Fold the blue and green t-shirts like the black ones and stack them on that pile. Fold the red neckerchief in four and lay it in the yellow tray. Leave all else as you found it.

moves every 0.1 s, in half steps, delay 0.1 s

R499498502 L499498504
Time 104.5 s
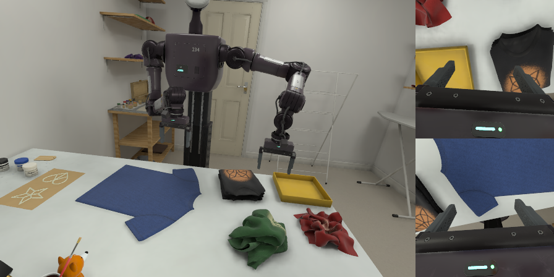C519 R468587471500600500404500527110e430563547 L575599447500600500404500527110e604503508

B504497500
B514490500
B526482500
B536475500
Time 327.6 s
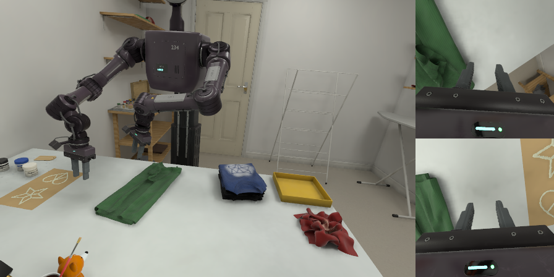C519 R382614435498600491406501533040e360538512 L420611488476597509429476567040e503530449

R516498494499470502500 L542494445485512500500
R519498493499468502500 L541494443485514500500
R519498493498466499500 L540494438485514500500
R519498491498466499500 L538496438486514498500
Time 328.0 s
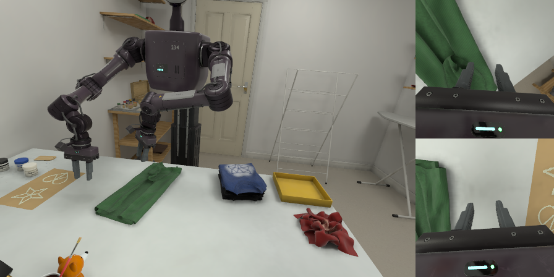C519 R385614433499599490401500510040e361538510 L429609475476597501437483576040e512524445

R520498489498466499500 L534498437486514498500
R522498489498464499500 L530498436485516500500e534470491
R522498489499464502500 L526498437485516500500e529470491
R522498489499464502500 L521500437488520499500e522476494
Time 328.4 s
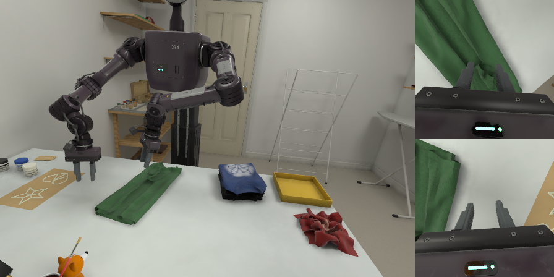C519 R389614430503599489401501483040e361536508 L436609461476597493446492584040e521519443

R522498487498464499500 L517500438490524497500e516478494
R524498488498464499500 L514502440495526496500e508478494
R522500487498464501500 L514506440497528495500
R522502487498464501500 L514510440498530493500
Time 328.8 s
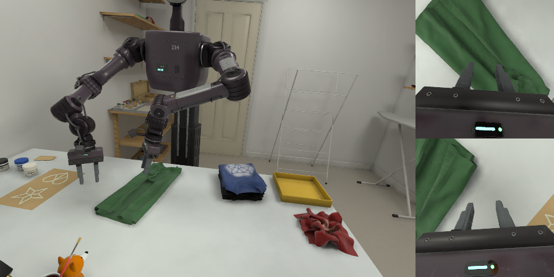C519 R395614427506599489412500453040e364534503 L441610445476597491464500593040e525512442

R525504486498466501500 L512512441498530493500
R525506486498466501500 L509514442497528495500
R523508485498466501500 L508514442497528495500
R525512486499468502500 L505516443497526495500
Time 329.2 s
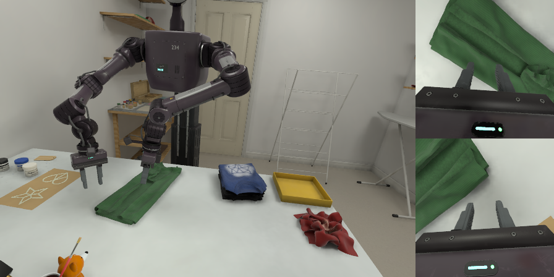C519 R400616423508599490428498431040e368533498 L443613431479598495486502599040e523510440

R525512484499470502500 L504518447497526495500
R523512484498472501500 L504518449497524495500e460496495
R521514485498472501500 L501518452497522495500e455496496
R520514487498474501500 L498518456497522495500
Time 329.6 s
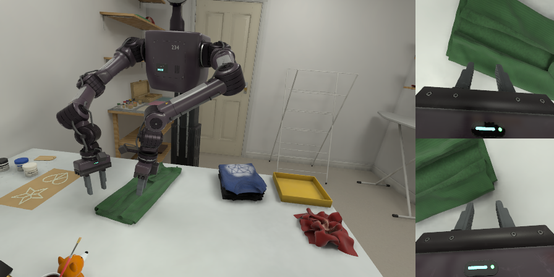C519 R405619419509599491446497416040e374531493 L444617419482598497506504600040e515509440

R520514487498476501500 L497518460497520495500
R520512489498478501500 L496516462497518497500
R518510488498480501500 L497516466499518498500
R517508490500482500500 L496514470499516498500
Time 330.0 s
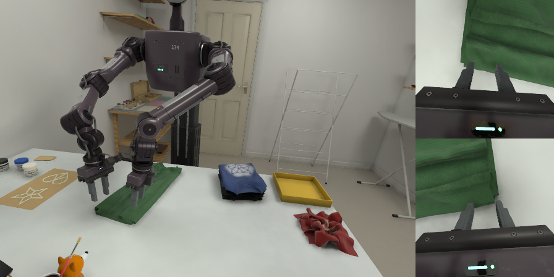C519 R409622416509599491460495408040e378530490 L443621411485599498520505598040e509510440

R514506494500484500500 L495512474497512497500
R509504498 L498506485499508498500
hold
hold
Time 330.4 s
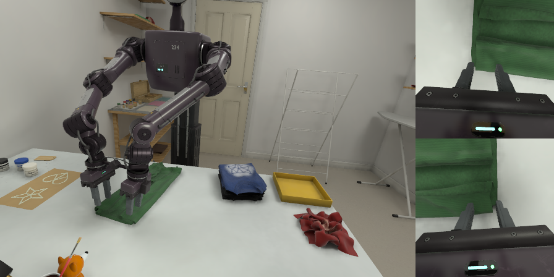C519 R412624414510599492471495405040e383529487 L442624404487599499530505595040e502512441

hold
hold
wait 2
R499496504
hold
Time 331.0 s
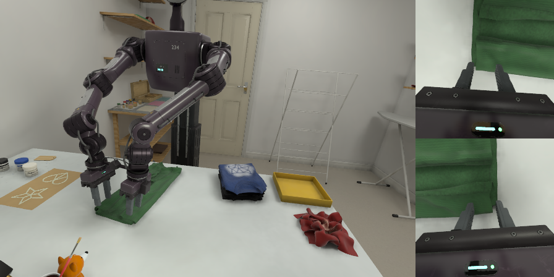C519 R412624414510599492470495405040e383529487 L442624405487599499530505595040e502512441

hold
hold
R501506504 L501504504
R500512506502498501500 L500512506502500499500
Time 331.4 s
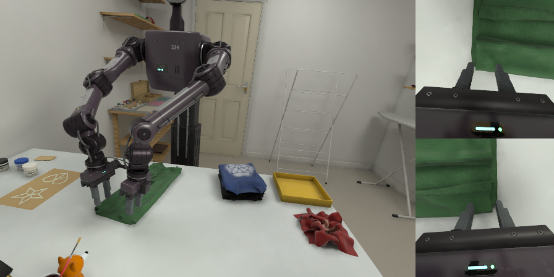C519 R412624414510599492470495405040e383529487 L442624405487599499530505595040e502512441

R502518507502498499500 L500518506
R503520505502500499500 L500520506502500499500
R502522507504502499500 L500522506504500499500
R504520507504500499500 L502522507
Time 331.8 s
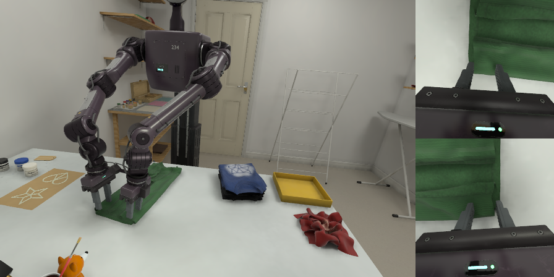C519 R412629414511599494471498404040e387529486 L442629405488599501530502595040e499514443

R504518509502500499500 L500518506502500499500
R502512509 L500514506
R500504508500500500500 L500506506
hold
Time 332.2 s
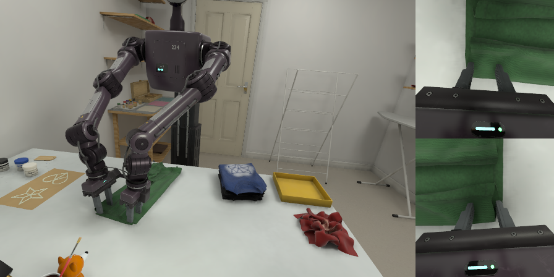C519 R413633415512599496471500404040e396528483 L442633406488599503530500596040e494518445

R500502508
hold
R500500508500500500495 L501502504500500500495
R499502510 L503502505
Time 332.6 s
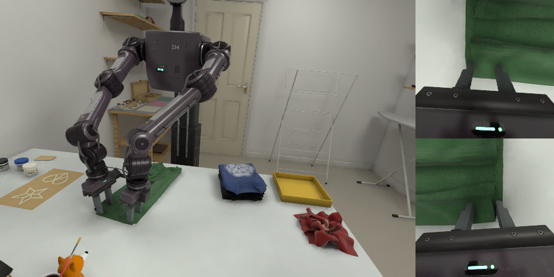C519 R413633415511599496471500404040e397528483 L442633406488599503530501596040e494518445

R501502513500500500490 L504502507502500501490
R502500515 L504502509
R501500513500500500494 L503502511500500500490
R501502513 L504502509500500500492
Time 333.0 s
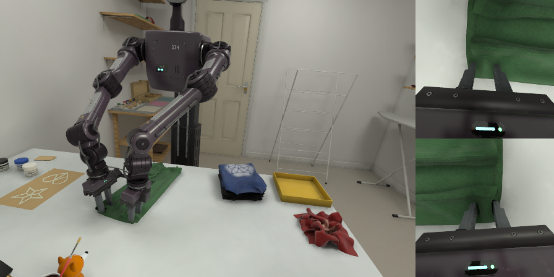C519 R413633416512599497471500404025e395529484 L442633407488599504530500595030e495518445

R501502511500500500496 L504502509500500500490
R501500513 L504502509
R501502513500500500494 L504502509500500500495
R501502513 L504502509
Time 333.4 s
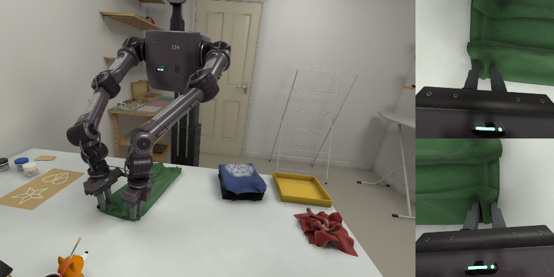C519 R413633417512599497471500404015e392530485 L442633408488599503530500595015e497518444

R501500513500500500495 L504502509501500498495
R501502513 L504502509
R501502511500502500497 L504502509500500500496
R501500513 L506502510
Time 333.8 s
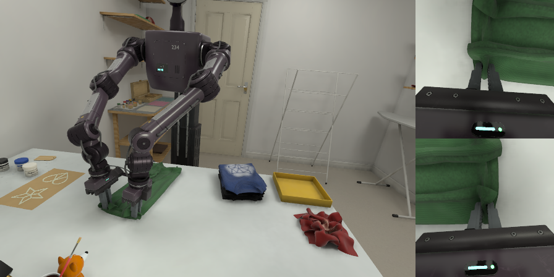C519 R413633418512599497471500404007e390531486 L442632409488599503530500595008e497518444

R501500513500500500500 L506504510
R501502511 L504504509
R501502511 L504502509
L504502509
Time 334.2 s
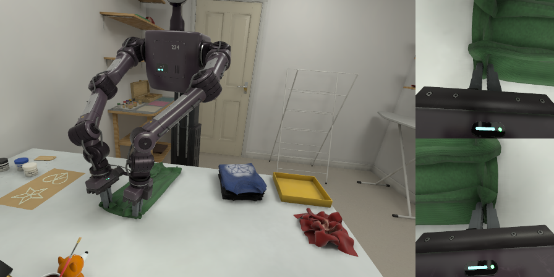C519 R414633419512599496471500404007e388532487 L443632410488599503530501595008e499517444

hold
hold
R503494513498500501500 L506496510500500500500
R504486518496500501500 L506488516496500501500
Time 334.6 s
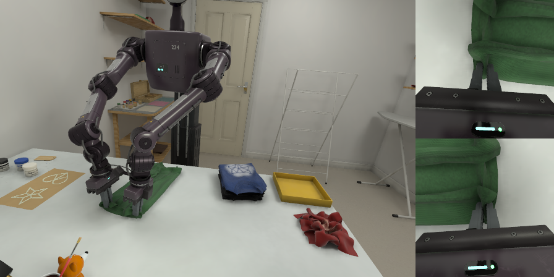C519 R414632419511599496471500404007e388532487 L443632410488599503530501595008e499517443

R505480520496500501500 L505482518494500500500
R505476520493500502500 L505476518493500502500
R505474520493500502500 L507474519493500502500e525480490
R506474522493500502500 L507474521493498502500
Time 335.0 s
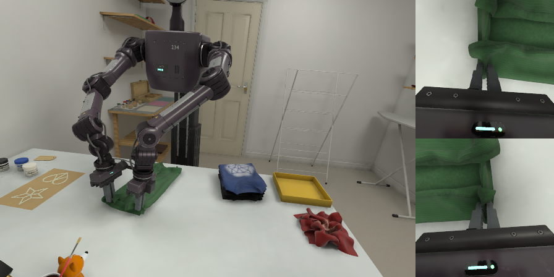C519 R415628423510599492471495405007e379534492 L444628414487599498530506595007e506514441

R506474522491500502500 L507474521493500502500
R506474522491500502500 L507472521491500504500
R508472525491500504500 L506470524491500504500
R508470525489500503500e471496517 L508470525491500504500
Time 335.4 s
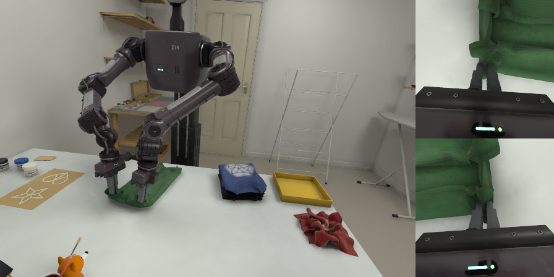C519 R416623427508599485471488405007e371536498 L445623418485599492529512595007e514510440

R507468527489500503500 L508468525489500503500
R507466527489500503500 L509468527489500503500
R509468529489500503500 L509466529489500503500
R511468530489500503500 L508468531489500503500e521484499
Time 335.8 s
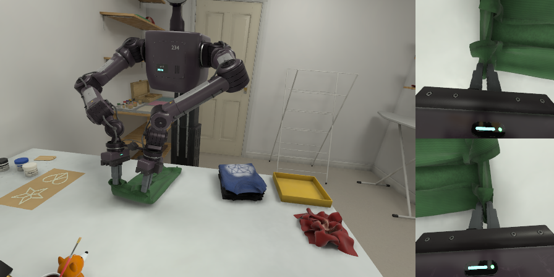C519 R418615433505597476471479407006e364535503 L447616424482597484528521594007e521507439

R510466532491500502500 L510466532491500502500e517480498
R509464534495500503500 L511464534493500502500
R511462536 L513462537
R512460539498500501500 L512460539
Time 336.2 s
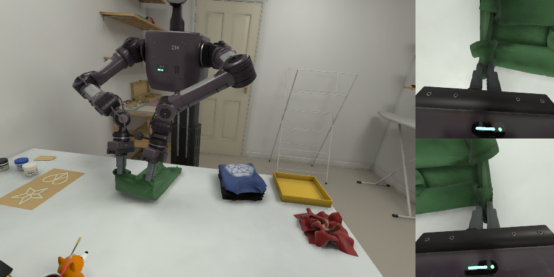C519 R420608440503596471472473408006e359535508 L449608431480595478528527592007e527502439

R512460539 L512460541498500499500
R512460541498500501500e490486497 L510460540496500501500
R512464541e487474488 L510464540
R512470541498500501500e487472486 L514472541498500499500
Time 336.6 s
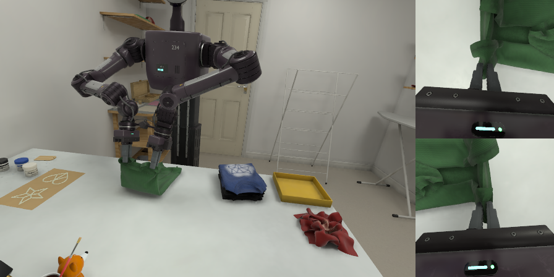C519 R423599449503595469472471409006e357533509 L452599439480595476528529591007e531499440

R514480541e489476487 L514480541498500499500
R513488543e491478489 L513488543
R513500543502500499500e492480490 L513500543502500499500
R515512545507500498500e495482488 L513512545507500498500
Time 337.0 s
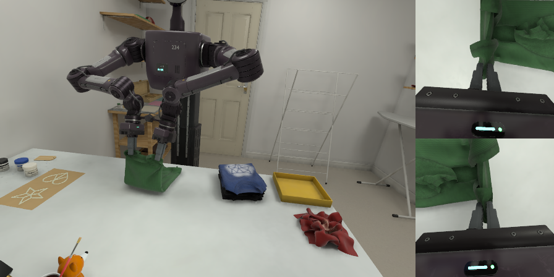C519 R426596459503595468472470409006e354527506 L455596450480595476528529591007e532498440

R515522545509500496500e499486489 L512522547509500498500
R515528545509498496500e502488492 L515530545509500496500
R513532545509498498500e502494494 L515534545509500496500
R513534543509500498500e502504501 L513534543509500498500
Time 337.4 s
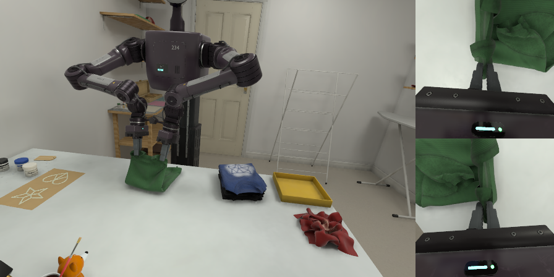C519 R428601467505597474472477407006e354524505 L458601458482597482528523593007e532501440

R512532541509500496500 L512532541509500498500
R512530541509500496500 L512530539509500496500
R510530538509500498500 L510528538509500496500
R511528536509500498500 L511526536509500498500
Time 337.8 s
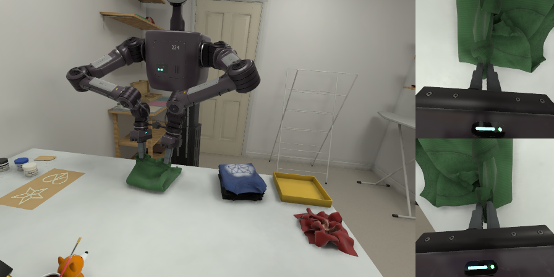C519 R431608476507598481471484406006e354527506 L460608467484598489529516594007e531506441

R511526534509500496500 L511526534509500498500e495514503
R510524532507500496500 L510526532507500498500
R508524531507500498500 L508524531507502498500
R509524529507500498500 L508522531507500498500
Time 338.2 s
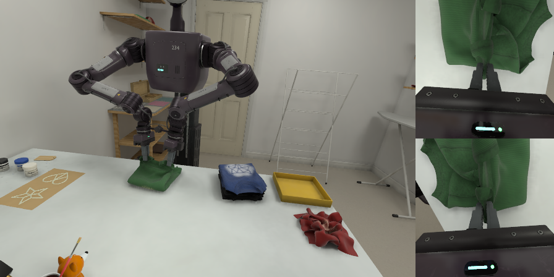C519 R433614483509599487471490405006e355530508 L463614474486599494529510595007e530510442

R509522527507500498500e505516514 L509522527507500498500
R508520525507500498500 L510522525507500498500
R506520524507500498500 L506520522507500498500
R506520522507500498500 L506520522506500500500
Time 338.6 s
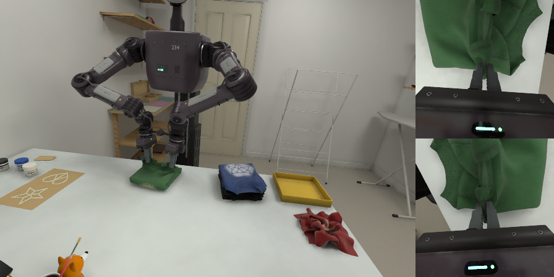C519 R435620489511599493471497404006e356534511 L464620480488599500529503596007e529515443

R505518520 L505518520504500499500
R506514516502500499500 L505514518504500499500
R503508511502500499500 L503508511
hold
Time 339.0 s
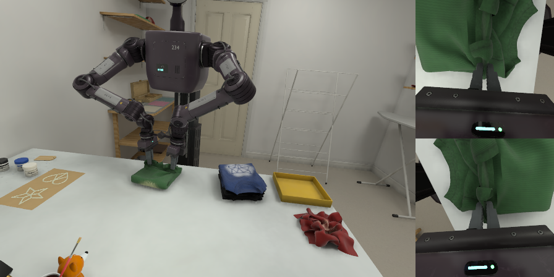C519 R436623492512599496471500404006e357535512 L465623483488599504529500596007e529517444

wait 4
R500500500
hold
hold
hold
R503500503 L503500503
R507502506 L507502506
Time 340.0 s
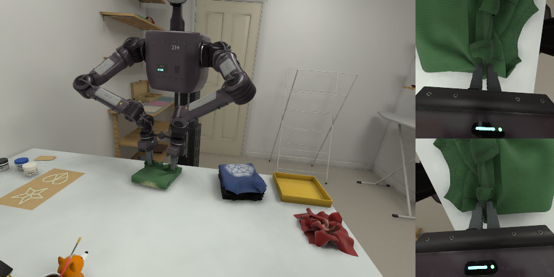C519 R436624492512599496471500404006e357535512 L465623483488599503529500596007e529517444

R507504506 L506504508
R505502505 L507502506
R503500505
R501500502 L501500502
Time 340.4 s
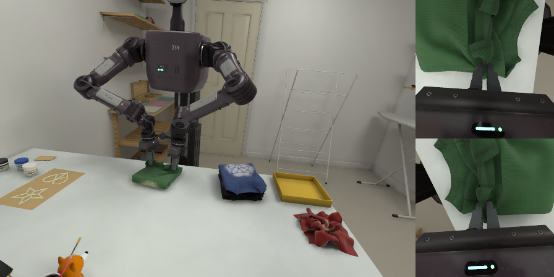C519 R437624493512599496471500404006e358536512 L467624484488599503529500596007e530518445

hold
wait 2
R499498502500500500540 L499498502500500500540
R499498502500500500540 L499498502500500500540
R499500502500500500540 L499500502500500500540
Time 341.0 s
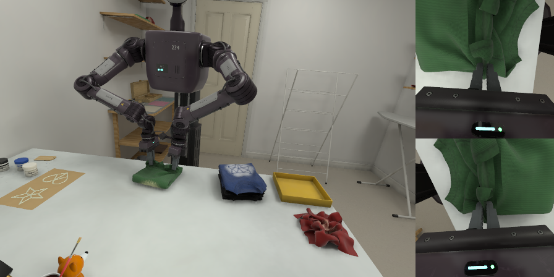C519 R437624493512599496471500404006e358536512 L467624484488599503529500596009e530518445

R501500502500500500540 L501500502500500500540
R501500502500500500540 L501500502500500500539
R499498502500500500540
R499498502500500500528
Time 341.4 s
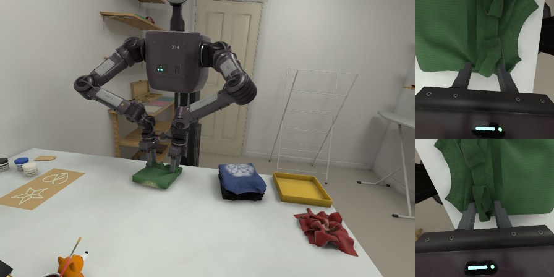C519 R437624493512599497471500404048e358536512 L467624484488599504529500596060e530518445

L499498502
hold
hold
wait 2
R500502500504500499500 L500502500502500499500
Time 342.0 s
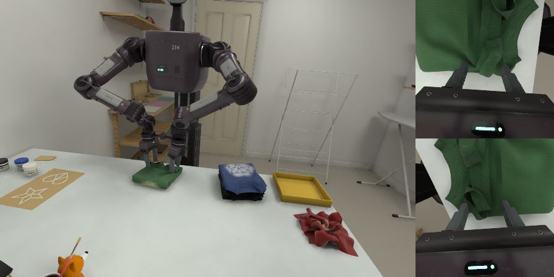C519 R437624493512599497471500404062e358536512 L467624484488599504529500596062e530518445

R500506500507500498500 L500504500507500498500
R500506500509500498500 L500504500509500496500
R501506502511500497500 L501502502511500497500
R501506502511500497500 L501502504511500497500e491494495
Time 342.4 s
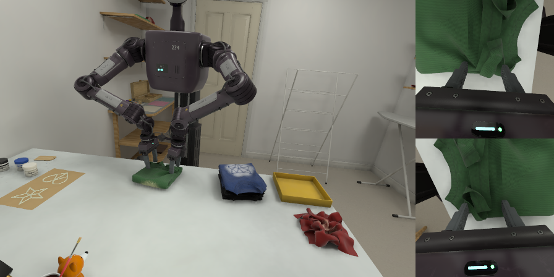C519 R437626493513599502471506405062e358537512 L467625484490599509529494595062e530518444

R501504504511500497500 L501502504512500495500
R500502506511500497500 L501502504512500495500
R501500511511500497500 L502500509511500497500
R509498527 L508498525
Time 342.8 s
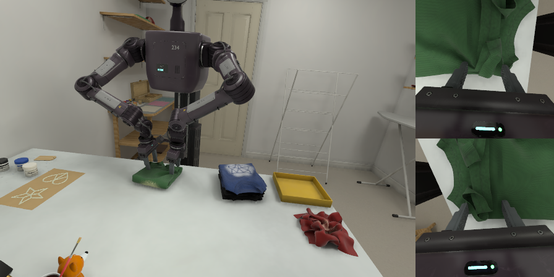C519 R438626494516598512471517406062e360537510 L467626485493598519529483594062e528517444

R513498543 L514498541
R515498550 L515498550
R513498549 L513496549
R514496547 L514496547
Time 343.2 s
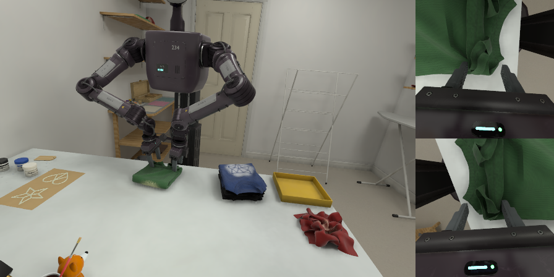C519 R440626503516598513471517406062e360539513 L470625494493598520529483594062e529519445

R515496545 L514496547e499510504
R515496550 L516496548e497510503
R515494550 L513494549e498512506
R509484536 L511488536
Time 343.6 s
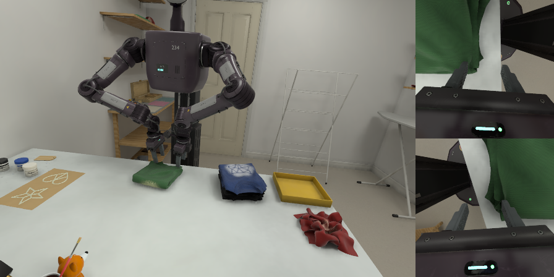C519 R444625514516598513471517406062e360541517 L473624505493598520529483594062e529523447

R502476517 L505478520
R496464505 L496466505
R494456498 L492458498
R494460492502500501500e496484478 L493462494502500499500
